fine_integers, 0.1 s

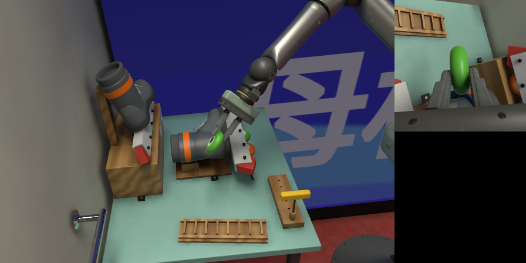R 662 -36 216, 64 37 -67, 76 -20 62, 24. Base. Camera 750 791 833, -2 -81 -58, -99 8 -7
66225,-3641,21578,19814,18580,11761,2357,0,0,0

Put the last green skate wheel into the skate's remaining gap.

62976,-7605,21679,18401,17682,12202,0,15,-3,0
